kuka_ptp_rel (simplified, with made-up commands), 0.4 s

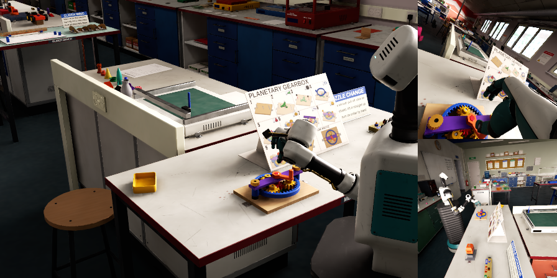R joints 5 35 126 -16 -97 63, 417 -455 178, 29 -27 -92, 46 -80 38, 50, tips 15 14 125, 24 79 125, 6 79 125, -10 41 64, -21 40 59. Torso joints 419. Base. Camera -68 1057 885, 41 -83 -38, -90 -43 -3

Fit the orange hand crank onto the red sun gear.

PTP_REL {A1 -0.52, A2 -1.86, A3 0.89, A4 -3.44, A5 1.40, A6 -0.68}
GRIP(50.6)
